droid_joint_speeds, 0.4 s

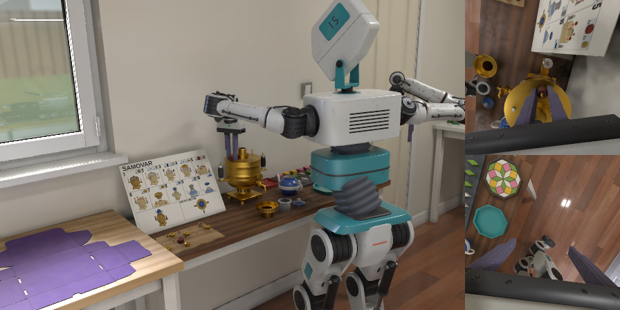R joints 138 100 -105 143 -67 115 -73, 220 -360 299, 0 0 -100, -85 -53 0, 128. L joints 105 45 -108 82 101 -84 -19, 534 295 220, 0 0 -100, 81 59 0, 25. Torso joints 357. Base. Camera -1276 957 730, 91 -33 -25, -35 -93 -4

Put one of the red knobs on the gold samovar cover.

[0.00, 0.00, 0.00, 0.00, 0.00, 0.00, 0.00, 0.00, 0.00, 0.00, 0.00, 0.01, 0.00, 0.00, 0.01, 0.72, 0.000, 0.000, 0.000, 0.000]
